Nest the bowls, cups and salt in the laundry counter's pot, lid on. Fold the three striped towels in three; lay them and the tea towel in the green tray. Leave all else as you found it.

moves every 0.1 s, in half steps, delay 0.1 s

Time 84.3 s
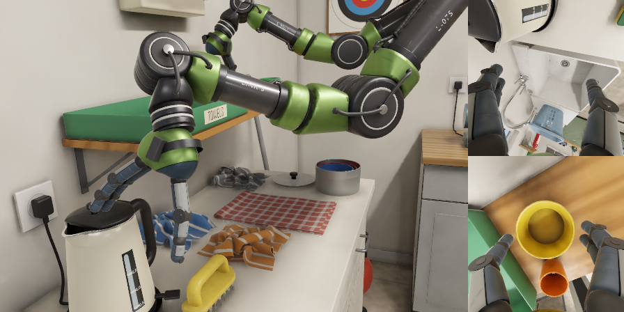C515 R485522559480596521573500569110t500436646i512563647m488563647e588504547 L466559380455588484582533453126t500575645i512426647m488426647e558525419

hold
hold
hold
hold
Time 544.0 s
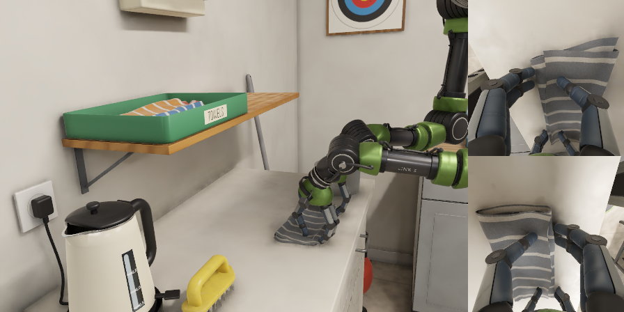C515 R569616519499600501592502460026t500478645i512521647m488521647e664564547 L549617481499600501422498562033t500526645i512475646m488475646e646562445

Rt500503501i500496500m500496500 Lt500497500i500503500m500504500
Rt500504500i500495500m500495500 Lt500496500i500504500
L502504499500500500500t500495500m500504500
R503504500500500500500t500505500i500495500m500495500 Li500504500m500504500
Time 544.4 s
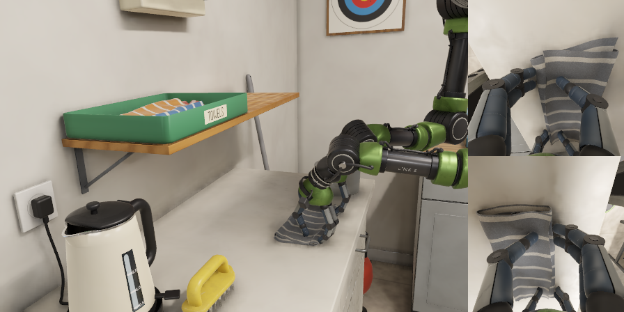C515 R568616519498600501591502460020t500480645i512517647m488517647e664565547 L549617481499600502422498562028t500523645i512478646m488478646e647562445

Ri500495500m500495500 Lt500496500i500504500m500504500
R504502499t500504500i500495500m500495500 Lt500496500m500504500
Rt500505500i500495500m500494500 Lt500496500i500504500m500504500
R503504500500500500500t500505500i500495500m500494500 Lt500496500i500504500m500504500
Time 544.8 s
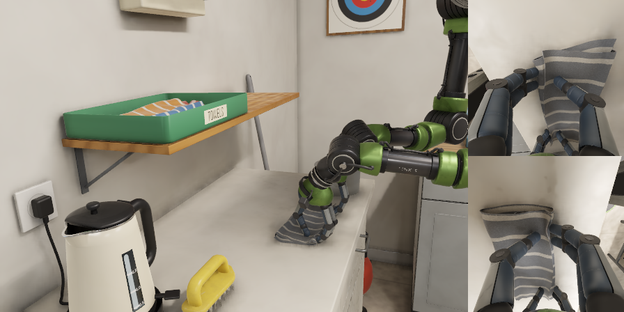C515 R568616519498600501591502460012t500484645i512512647m488514647e664565547 L549617481498600502422497562021t500520645i512481646m488482646e647562445

R503504500t500505500i500495500m500494500 L504504499498500501500t500496500m500504500
Rt500505500i500495500m500493499 Lt500496500i500504500m500504500
Rt500505500i500495500m500494499 Lt500496500i500504500m500505500
Rt500500499i500494500m500494500 Lt500501500i500504500m500505500
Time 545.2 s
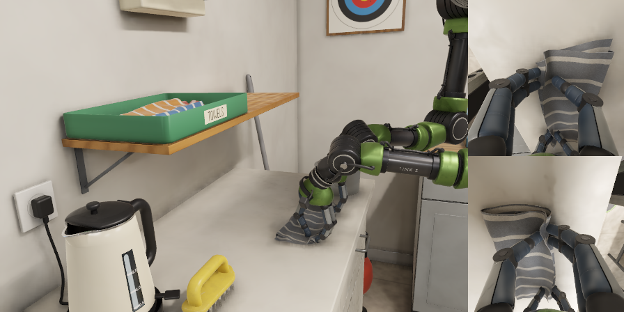C515 R568616519497600501591503460004t500487646i512508647m488508647e665565547 L549617481497600502422497562015t500517645i512485646m488486647e647562445

Rt500500499i500494499m500494499 Lt500501500i500505500m500505500
Ri500493499m500493499 Li500505500m500505500
Rt500507498i500495497m500494497 Li500505500m500505500
Rt500518492i500487493m500487493 Li500505500m500505500
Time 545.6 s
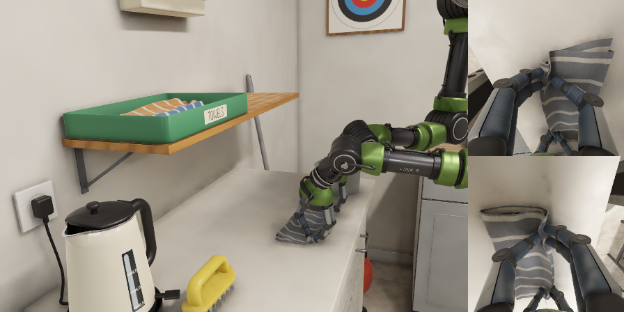C515 R569616519497600501591503460002t500486645i512504647m488505648e665565547 L549617481497600502422497562012t500519645i512489647m488490647e647562445

Rt500527486i500480488m500480488 Li500505500m500506500
Rt500527484i500478487m500479487 Li500505500m500506500
Ri500479488 Li500505500m500506500
Rm500480489 Li500506500m500505500
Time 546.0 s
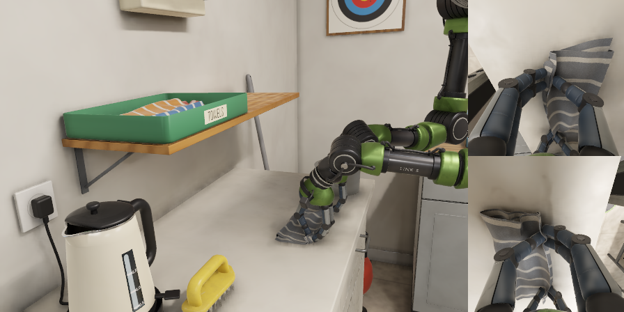C515 R569617519498600501592503460000t500491643i512502646m488502645e665565547 L549617481497600502422497562006t500519645i512494647m488496647e647562445

Rt500524486 Li500503499m500501499
Lt500489496i500508496m500508496
Lt500478490i500516491m500516491
Lt500471485i500521488m500522487
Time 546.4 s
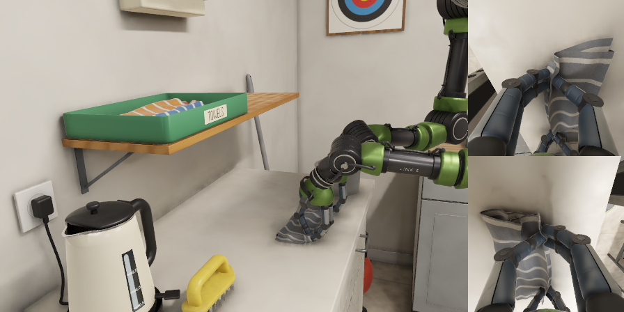C515 R569617519498600501592503460000t500491643i512502646m488502645e665565547 L549617481497600502422497562000t500516644i512498646m488499646e647562445

Li500519489
Lt500475487
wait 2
R500494503 L500494500
R498488504 L498486501499502498500
R497476505500500497500 L495474504
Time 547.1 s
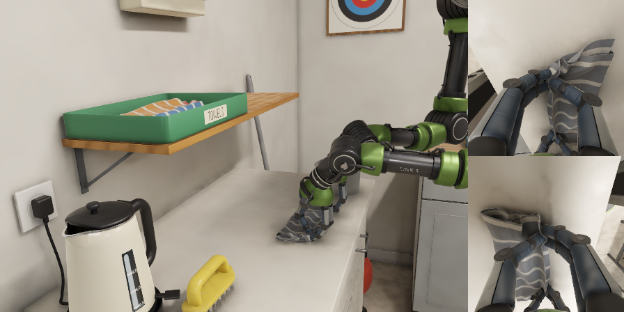C515 R569616519498600501592502460000t500491643i512502646m488502645e665565547 L550617481498600501422497562000t500513643i512500645m488501645e647562445

R495466507 L492464503498502497500
R492458506 L491456505499502498500
R492452506499500498500 L492450506499504498500
R489446509500498500500 L489444509
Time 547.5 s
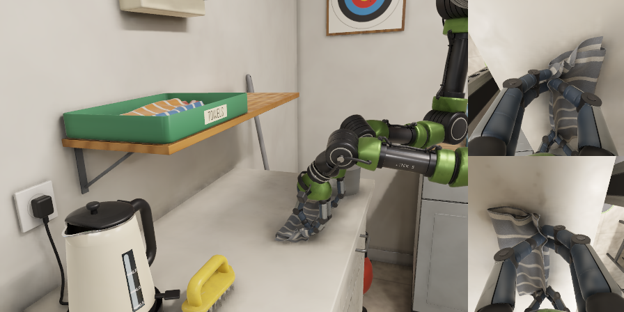C515 R567611520499600501592501460000t500491643i512502646m488502645e663564546 L548612481499600501422499563000t500513643i512500645m488501645e645562445

R487440513 L487440510501504502500
R484436515501498502500 L484436512502504503500
R484434515502498503500 L484434512501504504500
R484432515 L484430515501506504500
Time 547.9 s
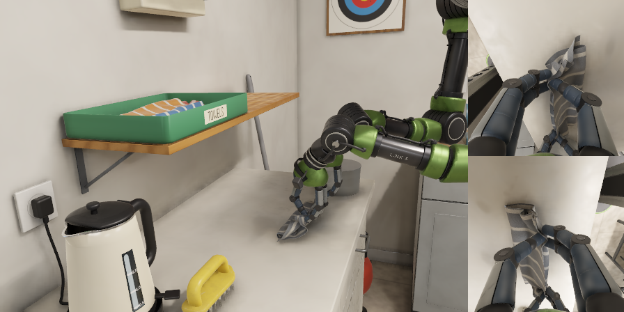C515 R565602522498600501592502461000t500491643i512502646m488502645e660564546 L546603483498600501424498565000t500513643i512500645m488501645e641563446

R484428515502498503500 L484426515
R484424515501498504500 L484424515502504503500
R484422515501500504500 L484422515502504503500
R484422515502500506500 L484420515502504503500
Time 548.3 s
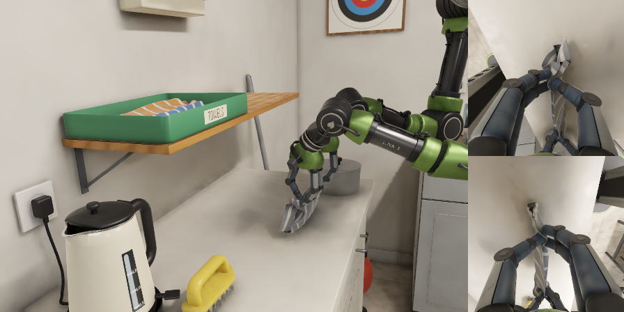C515 R562591524496600502592504462000t500491643i512502646m488502645e657563545 L543591486496600502426496567000t500513643i512500645m488501645e635564448

R484422515 L484422515501504504500
R487432513502500503500 L487432513501504504500
R490448510 L490448510
R495466507 L497468505
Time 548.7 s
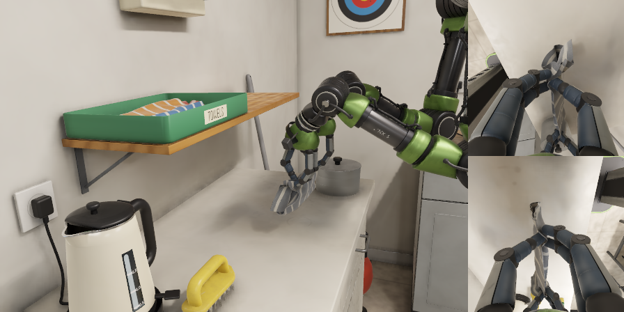C515 R560581526494600503592506462000t500491643i512502646m488502645e653563544 L540581488494600503427494568000t500513643i512500645m488501645e630565449

L500482503
hold
hold
hold
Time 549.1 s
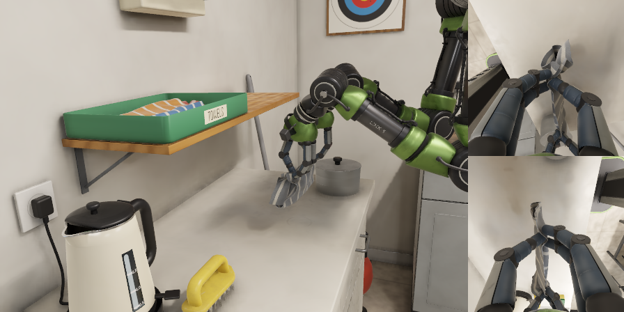C515 R559577527494600503592507462000t500491643i512502646m488502645e651562543 L540577488494600503428493569000t500513643i512500645m488501645e627565450

hold
hold
hold
hold
